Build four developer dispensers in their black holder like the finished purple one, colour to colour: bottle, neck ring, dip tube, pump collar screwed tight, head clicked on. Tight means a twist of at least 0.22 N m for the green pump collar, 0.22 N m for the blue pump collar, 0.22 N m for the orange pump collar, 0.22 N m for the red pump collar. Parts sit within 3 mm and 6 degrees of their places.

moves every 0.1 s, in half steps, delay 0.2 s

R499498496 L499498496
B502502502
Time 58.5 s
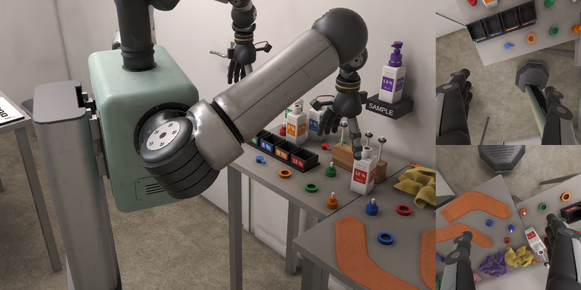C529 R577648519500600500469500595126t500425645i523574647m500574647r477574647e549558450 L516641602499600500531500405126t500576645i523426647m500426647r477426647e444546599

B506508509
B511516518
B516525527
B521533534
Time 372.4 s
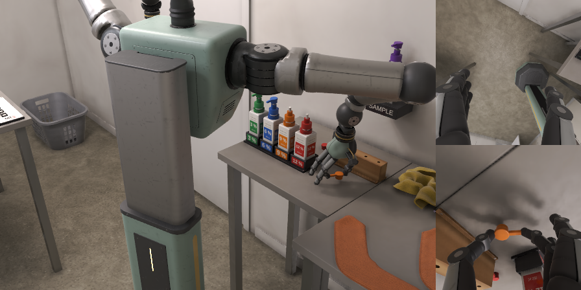C529 R591708572496599515403500477044t500468645i523578645m500529647r477578645e610600498 L435641689500600499585500447126t500576645i523426647m500426647r477426647e382547640

R499508498500500500500t500502500m500497500
Rt500499500m500499500
Rm500500499
Rt500499500
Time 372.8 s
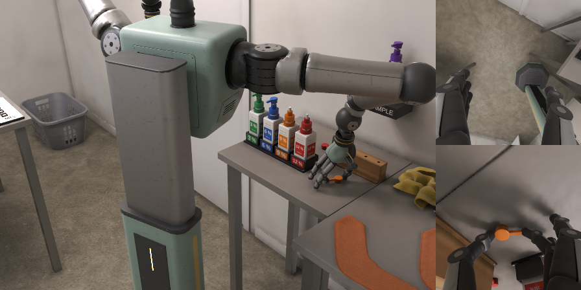C529 R591711572496599515403500477046t500467645i523578645m500531647r477578645e610601500 L435641689500600499585500447126t500576645i523426647m500426647r477426647e382547640

Rt500499500m500501500
Rt500497500m500503500
Rt500493500i500508496m500507500r500508496
Rt500494500i500514493r500514492
Rt500497500i500514492m500504500r500514492
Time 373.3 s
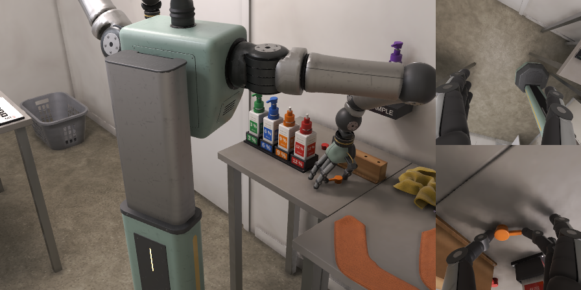C529 R591711572496599515403500477049t500465645i523578645m500532647r477578645e610601500 L435641689500600499585500447126t500576645i523426647m500426647r477426647e382547640

Ri500513491r500513492
Ri500512491r500510493
Rr500508494
Rr500507495
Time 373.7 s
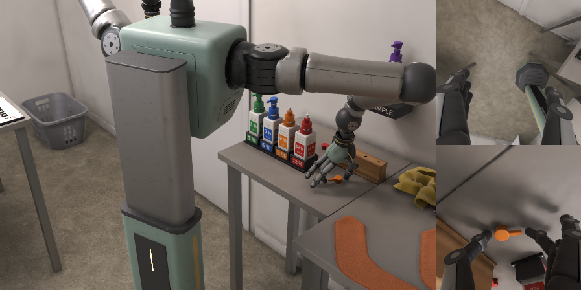C529 R591711572496599515403500477059t500461645i523592637m500537647r477592637e610601500 L435641689500600499585500447126t500576645i523426647m500426647r477426647e382547640

Ri500503497r500505496
hold
hold
R499486498
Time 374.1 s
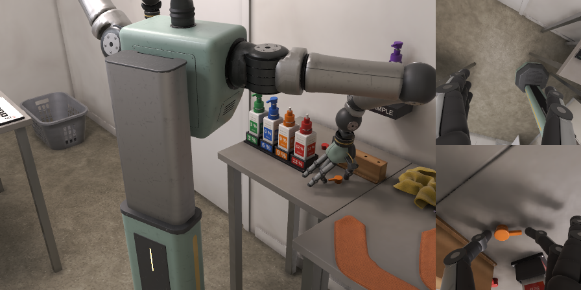C529 R591711572496599515403500477059t500461645i523601630m500537647r477602630e610601500 L435641689500600499585500447126t500576645i523426647m500426647r477426647e382547640

R500474500500494500500t500502500m500498500
R503468501495474498500t500505500m500495500
R505466502492452497500
R505472502489434494500t500505500m500495500
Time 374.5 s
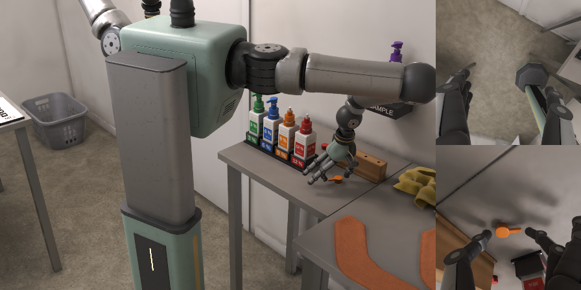C529 R591709572496599515403500476059t500461645i523602629m500537647r477602629e610601499 L435641689500600499585500447126t500576645i523426647m500426647r477426647e382547640

R506480504488428492500t500505500m500495500
R506486504490430491500t500503499i500500501m500496499r500499501
R507486502493436492500t500505499i500498502m500493499r500494505
R504488499495454493500t500501500i500500501m500499500r500501500
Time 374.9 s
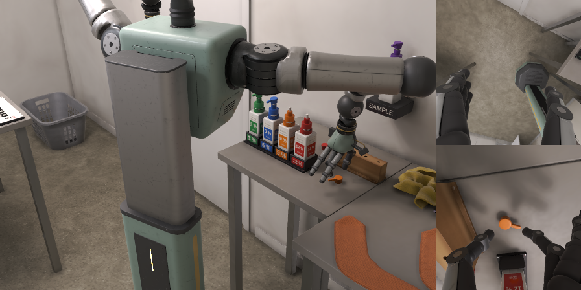C529 R592703573496600505423500436048t500466645i523602629m500532647r477602629e612598505 L435641689500600499585500447126t500576645i523426647m500426647r477426647e382547640

R502492499498472494500t500504499i500498502m500495499r500499501e501488519
R499498498499488498500t500501500i500501499m500502500r500503497
R499498498500496500500
R499500498m500503501
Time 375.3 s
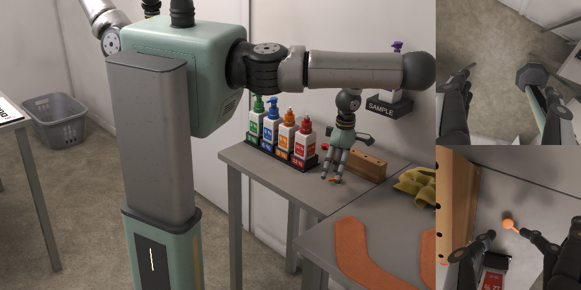C529 R594701573500600500451500413041t500469645i523602630m500527646r477601631e612597510 L435641689500600499585500447126t500576645i523426647m500426647r477426647e382546640

Rm500501501
Rt500499500
hold
hold
R499498496
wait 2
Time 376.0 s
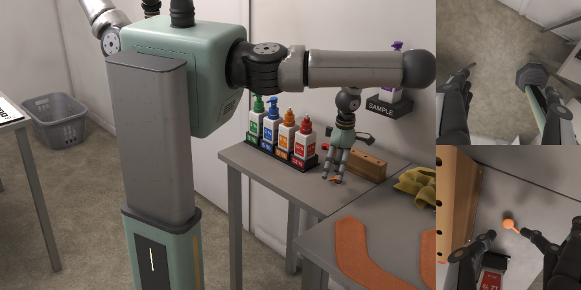C529 R594701573500600500453500412042t500469645i523603629m500529647r477602629e613596510 L435641689500600499585500447126t500576645i523426647m500426647r477426647e382546640

R499500498
hold
R499504498
R500512500499502498500
R498526501
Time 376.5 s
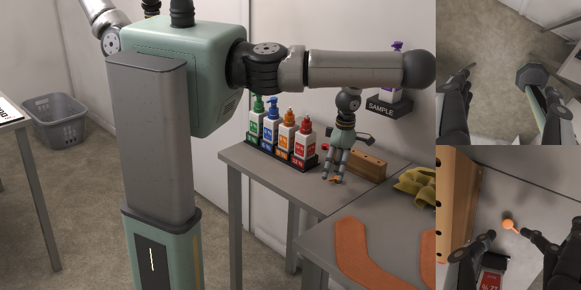C529 R594701573500600500453500412042t500469645i523603629m500529647r477602629e613596510 L435641689500600499585500447126t500576645i523426647m500426647r477426647e382546640

R498538501500502500500
R499538498t500503500m500496500
R499528498t500506500m500493500
R499516498t500510500m500490500
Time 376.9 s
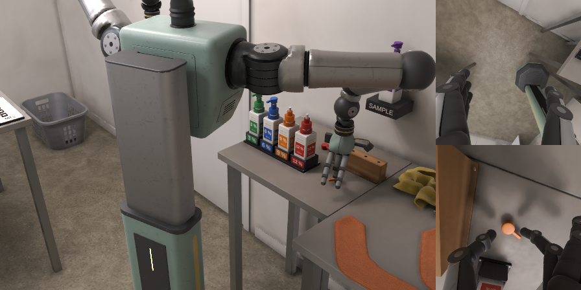C529 R594708573500600499452499412042t500469645i523603629m500529647r477602629e613598513 L435641689500600499585500447126t500576645i523426647m500426647r477426647e382546640

Rt500511500m500489500
Rt500511500m500494500
Rt500504500m500494499
Rt500503498i500499501m500491496r500499501
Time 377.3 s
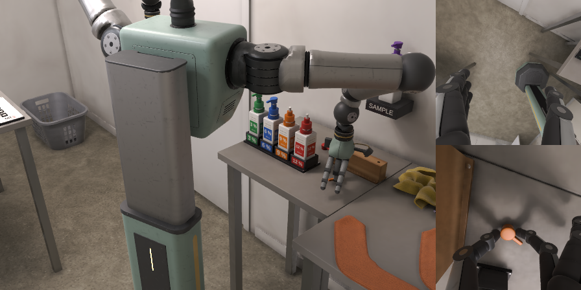C529 R594711573500600500452500412024t500478645i523603629m500519647r477602629e613600514 L435641689500600499585500447126t500576645i523426647m500426647r477426647e382546640

Rt500508496i500495504m500482492r500497503
Rt500514494i500494505m500476489r500494505
Ri500494505m500478491r500494505
Ri500494505r500494505
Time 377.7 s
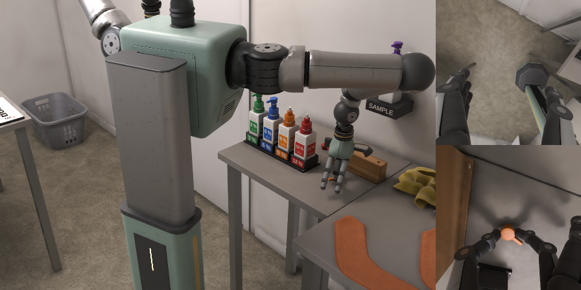C529 R594711573500600500452500412021t500479645i523600631m500517646r477601630e613600514 L435641689500600499585500447126t500576645i523426647m500426647r477426647e382546640

Ri500494505r500494505
R499492498i500493505r500493505
R499478498i500493504r500493504
R499468498i500493504r500493504
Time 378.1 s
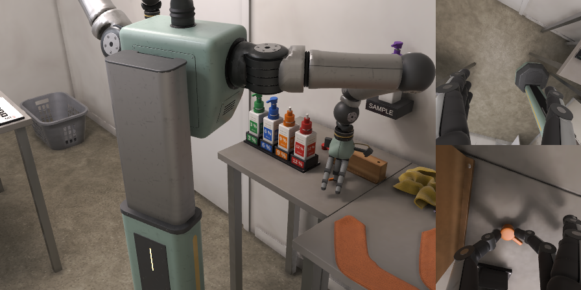C529 R594711573500600500452500412020t500479644i523593637m500517646r477594636e613600514 L435641689500600499585500447126t500576645i523426647m500426647r477426647e382546640

R499464498i500493504r500493504
R499470498i500493504r500493504
Ri500493503r500493504
R500496500r500494503
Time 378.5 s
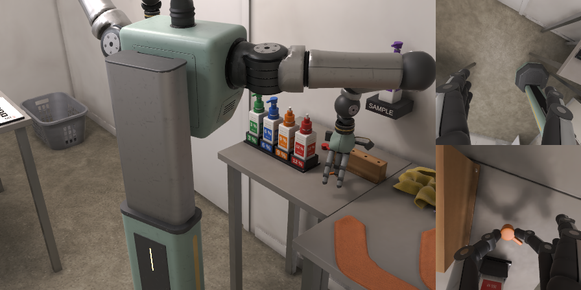C529 R594704573500600500452500412020t500479644i523585642m500517646r477585641e613598512 L435641689500600499585500447126t500576645i523426647m500426647r477426647e382546640

Ri500496502r500495502
hold
R496492501
R491482505
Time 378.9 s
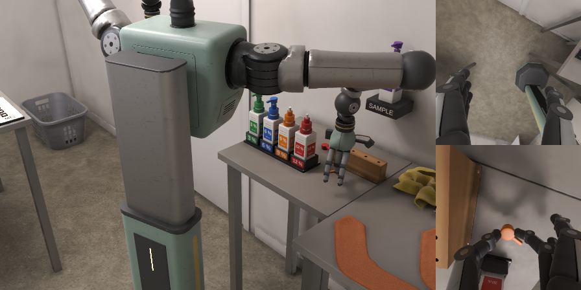C529 R594703573500600500452500412020t500479644i523579645m500517646r477578645e613597511 L435641689500600499585500447126t500576645i523426647m500426647r477426647e382546640

R484462515500496500500
R475438525500492500500
R470422533500488500500e501464536
R467412536500488500500e500456539
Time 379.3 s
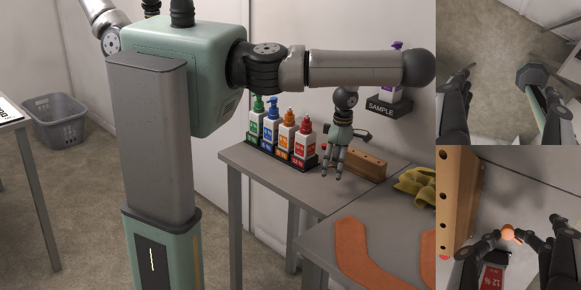C529 R592697576500600500453500412020t500479644i523578645m500517646r477577645e613596512 L435641689500600499585500447126t500576645i523426647m500426647r477426647e382546640

R466408539500488500500e498448544
R463410538500488500500e491428549
R465410537500488500500e483414550
R467410536500488500500e478416543
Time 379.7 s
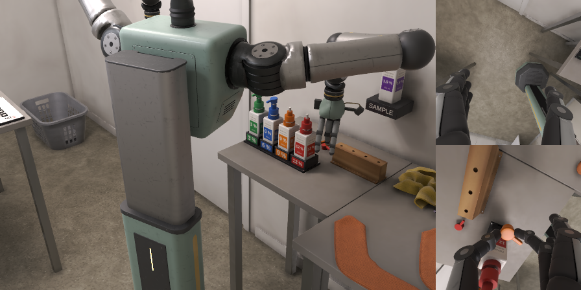C529 R584678585500600500462500408020t500479644i523577646m500517646r477577645e613587520 L435641689500600499585500447126t500576645i523426647m500426647r477426647e382546640

R463414542500486500500e474424549
R457426549498484501500e470428556
R448448559499482503500e463436570
R439480571501480502500e463456587
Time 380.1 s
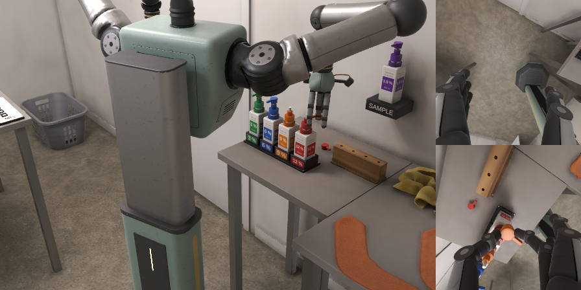C529 R576659594501600500471500404020t500479644i523577646m500517646r477577645e608569529 L435641689500600499585500447126t500576645i523426647m500426647r477426647e382546640

R436504574500478500500
R439516571500480500500
R449516558501482502500
R468510534503488501500
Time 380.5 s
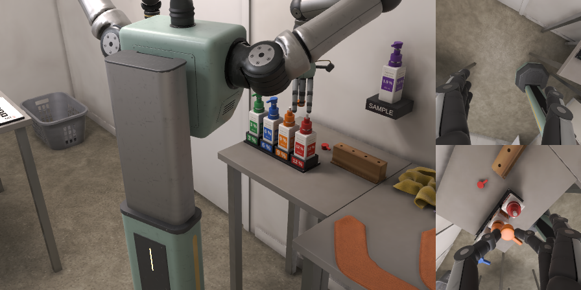C529 R563656610501600499486499401020t500479644i523577646m500517646r477577645e600558548 L435641689500600499585500447126t500576645i523426647m500426647r477426647e382546640

R484504515503494501500
R494500502
hold
hold
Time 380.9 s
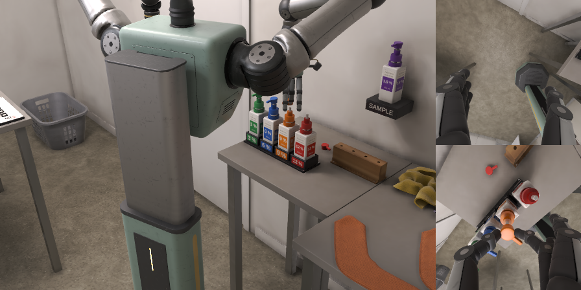C529 R557658617500600500494500400020t500479644i523577646m500517646r477577645e596559559 L435641689500600499585500447126t500576645i523426647m500426647r477426647e382546640

R502500499
hold
Rt500515494m500480492
hold
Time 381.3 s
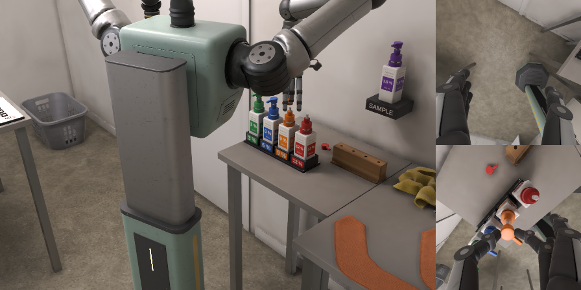C529 R557658617500600500494500400020t500479644i523577646m500517646r477577645e596559560 L435641689500600499585500447126t500576645i523426647m500426647r477426647e382546640

hold
R502498495
hold
hold
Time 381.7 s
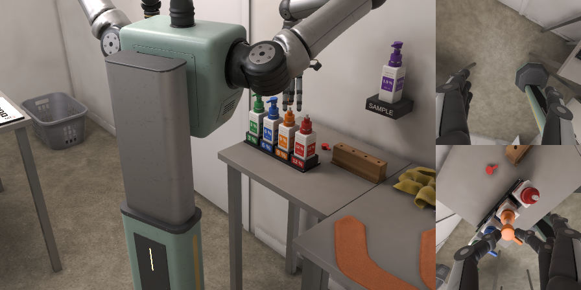C529 R557658617500600500494500400020t500479644i523577646m500517646r477577645e596559560 L435641689500600499585500447126t500576645i523426647m500426647r477426647e382546640

hold
R501506497
R501514497500502500500
R501518497
R502516499
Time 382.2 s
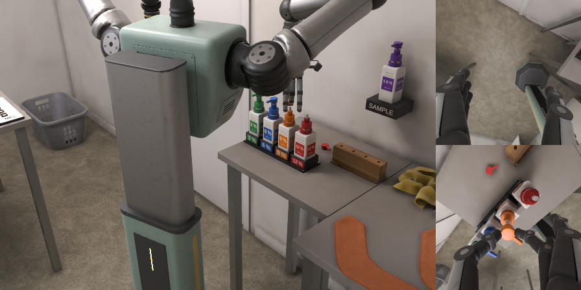C529 R557659617500600500494500400020t500480644i523577646m500517646r477577645e596559559 L435641689500600499585500447126t500576645i523426647m500426647r477426647e382546640

R501514497
R500512496
R500510496
hold
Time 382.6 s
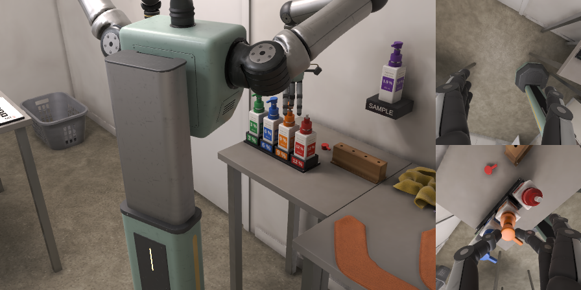C529 R558662617500600500493500400020t500480644i523577646m500518646r477577645e596561561 L435641689500600499585500447126t500576645i523426647m500426647r477426647e382546640

hold
R500514496t500519492i500501499m500470485r500501500
R500520496t500521491m500467484e497504508
R500522496e497506510
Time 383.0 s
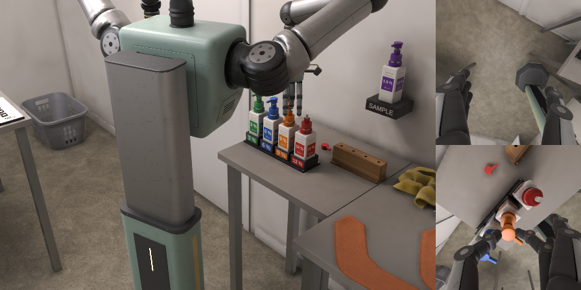C529 R558662618500600500493500400020t500480644i523577646m500518646r477577645e596562561 L434641689500600499585500447126t500576645i523426647m500426647r477426647e382546640

R500522496
Rm500466483
hold
hold
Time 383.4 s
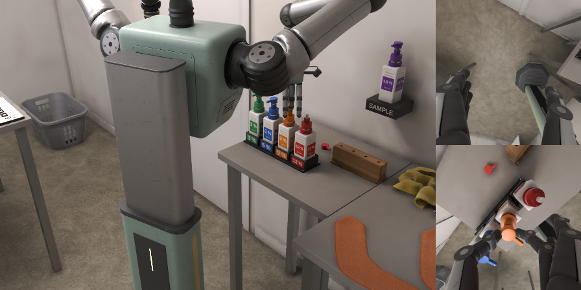C529 R558664618500600501493501400020t500481643i523578645m500518646r477578645e596562561 L434641689500600499585500447126t500576645i523426647m500426647r477426647e382546640

hold
R502516493t500515494i500499500m500474488
R502512493t500505498i500499500m500490497
R500508496t500499500i500501500m500500501
R500504496i500501500
Rm500501500
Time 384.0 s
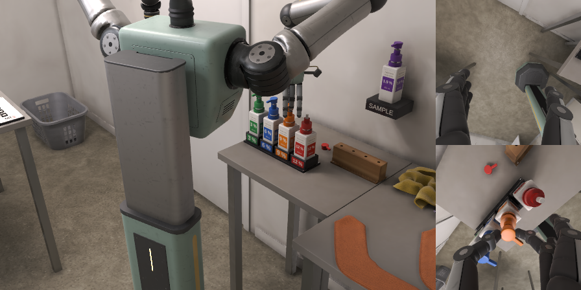C529 R558664618500600500493500400021t500480643i523577645m500518646r477578645e596562561 L434641689500600499585500447126t500576645i523426647m500426647r477426647e382547640

R500502494t500499500
Rt500497500m500501499
Rt500497500m500502499
Rt500497500
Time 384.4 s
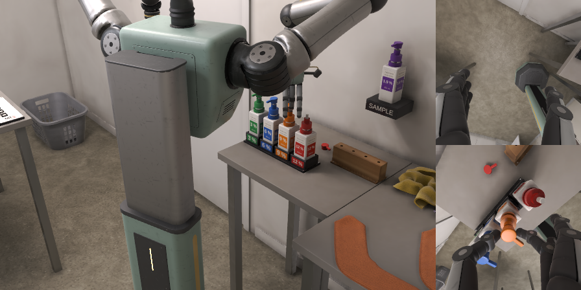C529 R558664618500600500493500400025t500478643i523579645m500521646r477578645e596562561 L435641689500600499585500447126t500576645i523426647m500426647r477426647e382547640

Rm500501500
Rt500499500
Rt500501500
Rt500500501i500511494m500502501r500512494
R501496497i500516491r500516491
R501484497t500499501i500516490r500516490
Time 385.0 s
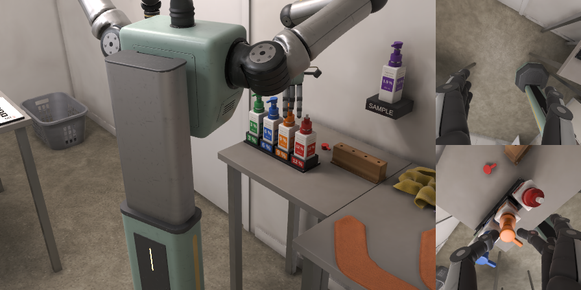C529 R558664617500600500493500400030t500475644i523579645m500523646r477579645e596562561 L435641689500600499585500447126t500576645i523426647m500426647r477426647e382546640

R506472500502496499500t500498501i500512492m500503500r500510493
R533472509502468499500t500495501i500509494m500505500r500509493
R565480520500436500500i500506495r500507494
R585492527500420500500t500496500i500503497e498490490
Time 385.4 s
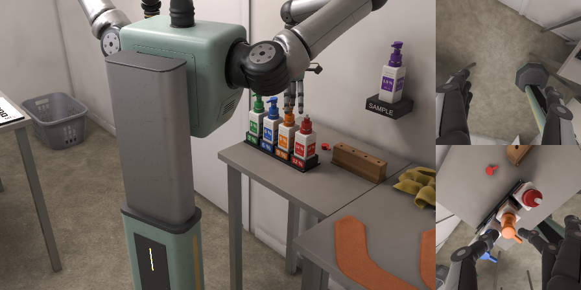C529 R559660618500600500498500400034t500474645i523597634m500525647r477596635e596560560 L435641689500600499585500447126t500576645i523426647m500426647r477426647e382546640

R592502529500412500500i500503497e496492500
R593514531502410499500i500502498r500502498e505514507
R590532528502412499500e512534515
R569562518501432497500e517556521
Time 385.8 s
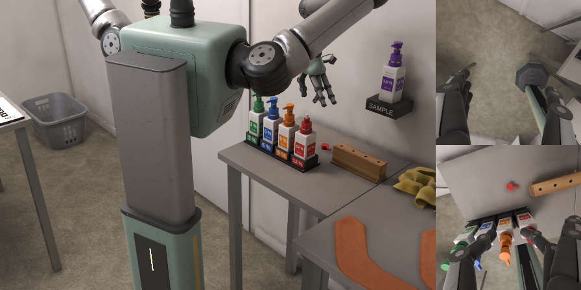C529 R578659624500600500556500417042t500470645i523599633m500529647r477602630e596558557 L435641689500600499585500447126t500576645i523426647m500426647r477426647e382547640

R548588514501452497500e518574525
R528604506502470499500i500503498e516582526
R516610502502482499500e515586522
R510604503502488499500i500504497e509580522
